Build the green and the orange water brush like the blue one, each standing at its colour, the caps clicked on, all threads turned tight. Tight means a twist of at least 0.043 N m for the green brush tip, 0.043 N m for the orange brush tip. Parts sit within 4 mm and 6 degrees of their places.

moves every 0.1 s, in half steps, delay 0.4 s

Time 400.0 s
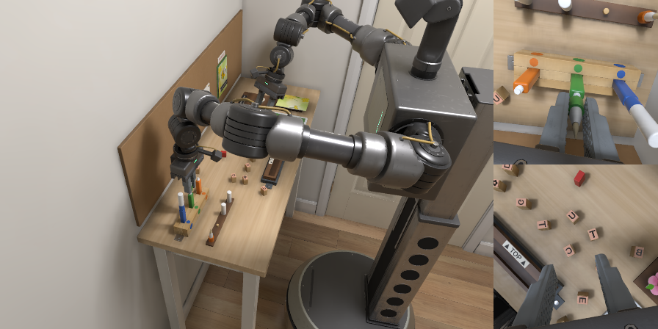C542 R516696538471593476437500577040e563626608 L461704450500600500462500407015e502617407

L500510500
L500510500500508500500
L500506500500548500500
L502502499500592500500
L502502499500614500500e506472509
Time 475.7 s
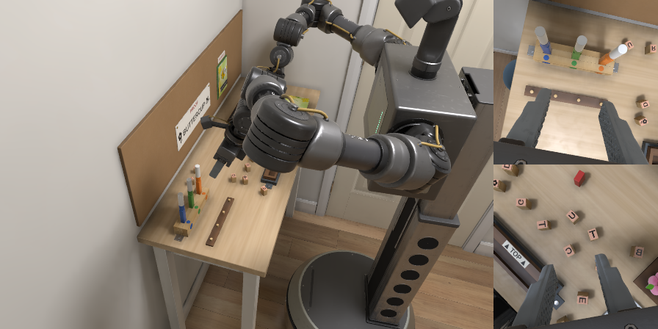C542 R516696538471593476437500577040e563626608 L482677444462591513532500595050e513596377

done
